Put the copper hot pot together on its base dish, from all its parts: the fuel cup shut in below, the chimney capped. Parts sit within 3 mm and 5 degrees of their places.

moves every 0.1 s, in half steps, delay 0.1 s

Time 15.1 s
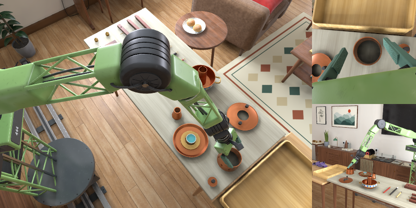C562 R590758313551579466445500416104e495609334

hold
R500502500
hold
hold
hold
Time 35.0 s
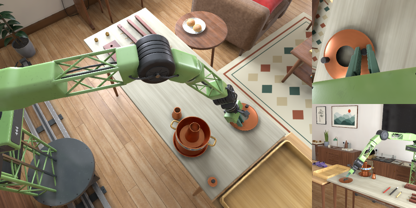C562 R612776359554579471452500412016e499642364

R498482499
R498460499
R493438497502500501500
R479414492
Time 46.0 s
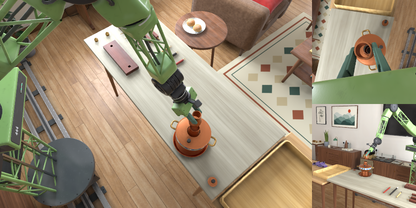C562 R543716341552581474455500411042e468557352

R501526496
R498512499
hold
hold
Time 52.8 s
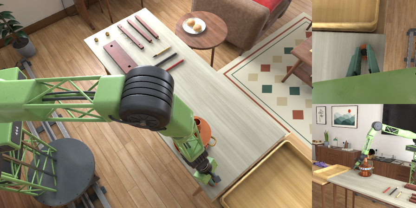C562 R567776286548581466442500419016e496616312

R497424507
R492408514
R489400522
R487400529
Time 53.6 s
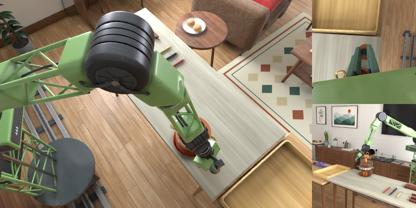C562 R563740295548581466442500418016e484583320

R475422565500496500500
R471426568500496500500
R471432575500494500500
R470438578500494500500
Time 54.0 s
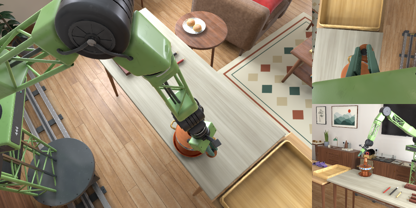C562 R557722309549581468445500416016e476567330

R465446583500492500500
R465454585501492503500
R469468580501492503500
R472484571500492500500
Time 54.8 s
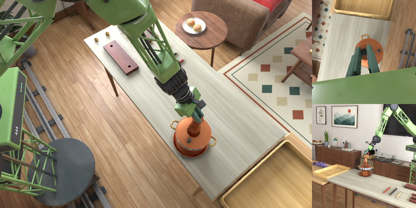C562 R545710338552581473454500411016e465553350

R498508499
hold
hold
hold
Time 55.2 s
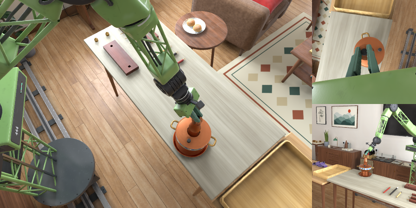C562 R545713339552581473454500411016e467555350

R501506498
R501512498502500501500
R501516498
R500514500
R500514500
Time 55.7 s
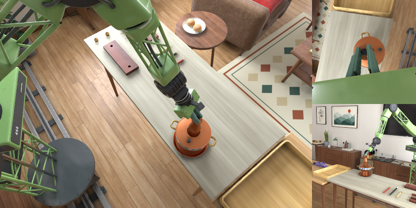C562 R545715339552581474454500411016e468556350

R500512500
R500510500
R500508500
hold
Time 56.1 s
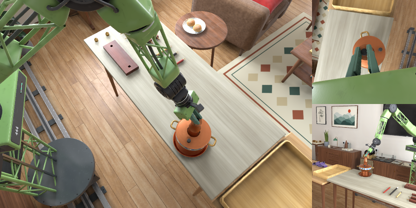C562 R545717339552581474454500411016e469559350

R500502500
hold
hold
R500502500500500500516
hold
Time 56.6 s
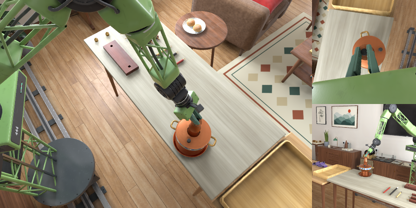C562 R545718339552581473454500411016e470559350

R500500500
hold
R500494500
R500488500
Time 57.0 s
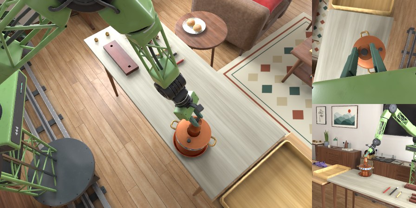C562 R545718339552581473454500411032e470559350

R499472502500500500540
R497454501500500500540
R492440505500500500540
R479432509500500500538
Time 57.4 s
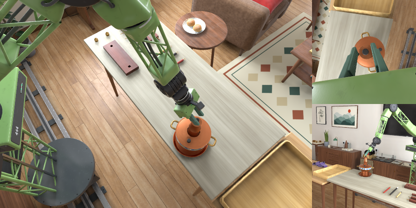C562 R545712339552581473454500411042e466554350

R473434513
R471446514
R475464514
R483478511
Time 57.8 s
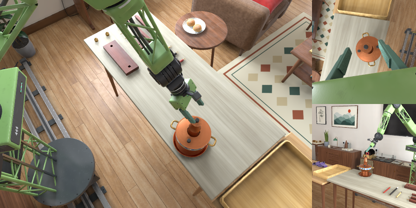C562 R540699341552581474454500411080e457543351

R492488505
R497496501
hold
hold
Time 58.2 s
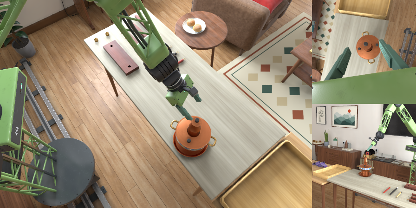C562 R537696343552581473454500411080e454540352

hold
hold
hold
hold
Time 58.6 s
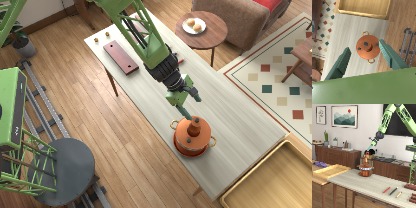C562 R537696343552581473454500411080e454540352

hold
hold
hold
hold
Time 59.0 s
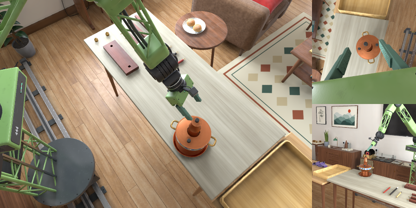C562 R537696343552581473454500411080e454540352

done
